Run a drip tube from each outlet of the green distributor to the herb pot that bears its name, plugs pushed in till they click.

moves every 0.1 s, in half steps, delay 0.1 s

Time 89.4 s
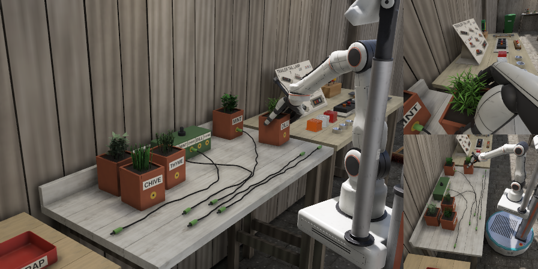C519 R589652750450576543561495579104t518499678i528625678m505625678r481625673l459625655e637559609

R463482469
R463484469
R465486469
R468488475
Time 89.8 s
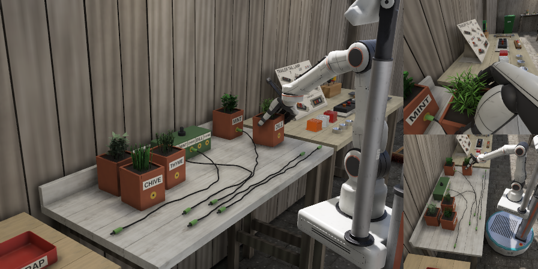C519 R580652744451576543561495579104t518499678i528625678m505625678r481625673l459625655e636558607

R481494484
R495496491
R505494497
hold
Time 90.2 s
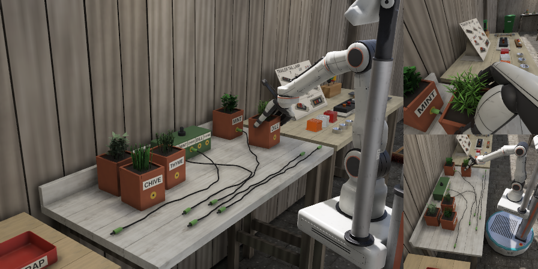C519 R577653742451575543561495579104t519499678i528625678m505625678r481625673l459625655e636558607

R502492496
hold
R497504499502500499500t503534501i501480499m501490499r501495500l502497501
R499504498t501511501i500493500m500497499r500498500l501499500
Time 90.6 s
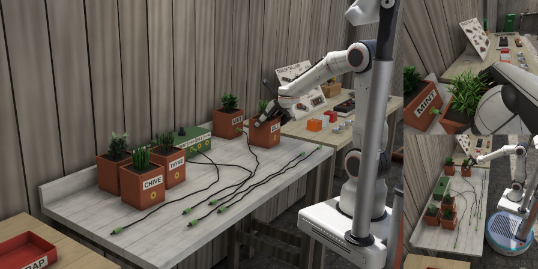C519 R577653742450575543561495579104t519499678i528625678m505625678r481625673l459625655e636558607

R501500497t500499500i500501500m500501500r500501500l500501500
Ri500501500m500501500r500501500
R502500496t500499500i500502500m500502500r500502500l501499501
R504506495t500499501i500502500m500502500r500503500l500502500
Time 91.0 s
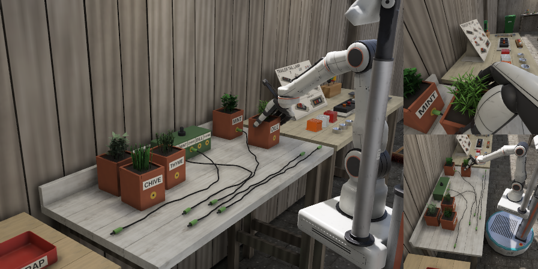C519 R576652742450575544561494579109t519497677i528627678m505627678r481626673l458627655e636558607

R507504496497500499500t501494500i500507500m500507500r500507500l501502499
R513500490495500503500t502490498i501517500m501517500r501518500l501510496
R525496483493500504500t502491497i501512501m501516500r501517500l502517492
R538486475495500503500t501493498
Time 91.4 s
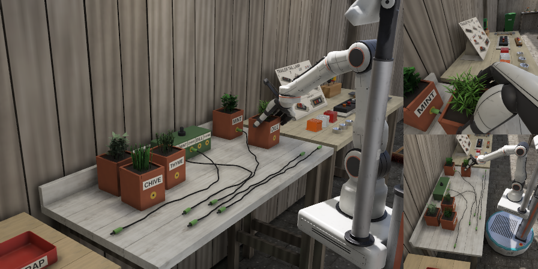C519 R578652741449575542561497579132t521488676i528642678m505640678r482641673l460634652e636558606

R543476467497500502500t500498500i501502500l500508496
R547472462i501503499m500501500l500502499
R551470460
R554470458t500501501
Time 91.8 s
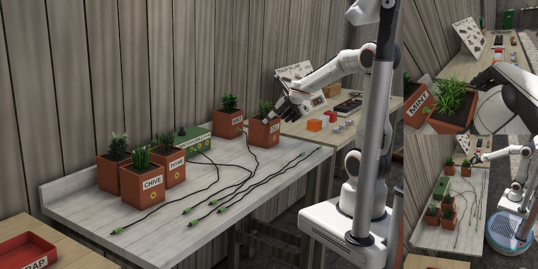C519 R587647734448575541561499579136t521485675i529643679m506646678r482647673l460645647e642557596

R552470462t500502501
R532480476
R509494492
hold
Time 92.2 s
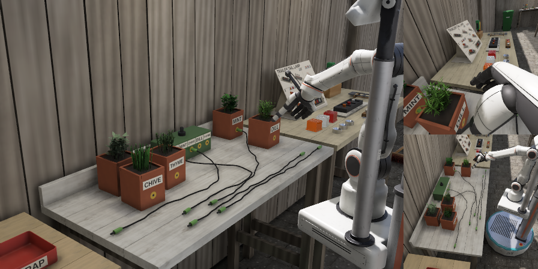C519 R596642727448575541561499579136t521486676i529643679m506646678r482647673l461645647e647558584

R500502500498500501500
hold
hold
hold
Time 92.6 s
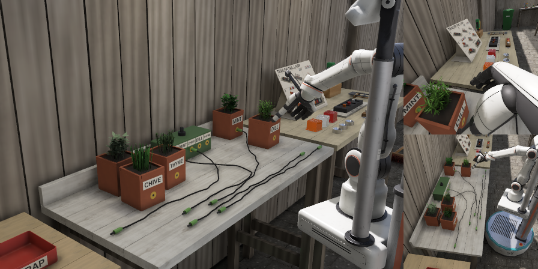C519 R596643727448575540561500579136t521487676i529643679m506646678r482647673l461645647e647558584

Ri499503499m500491500r500498500
Rt500499500i496504499m500459491r500472499l501489505
Rt500498500i494505498m501427462r501428478l504452507
Ri494503498m503435438r503420442l509417480
Rm507466448r503449428l509428440
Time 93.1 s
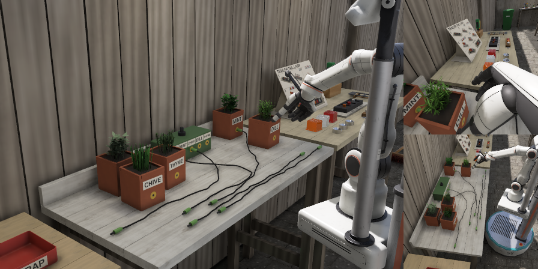C519 R596643727448575540561500579107t521486676i524648677m503581651r482587660l463608655e647558584

Rt500499500m502491475r503486450l502467438
Rm500498488r501499480l502498464
Rm500499492r501501495l502501492
Rt500502501i499498501r500500498l502500495
